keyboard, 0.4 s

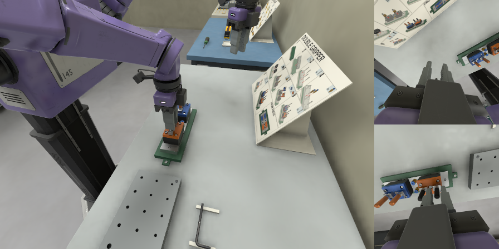R -49 354 394, 1 100 0, -23 0 -97, 23. L 177 219 629, 0 100 -1, -84 0 -54, 26. Base. Camera 471, 0 68 73, 100 0 0

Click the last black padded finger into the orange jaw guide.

R> a13 r58 s41 z27
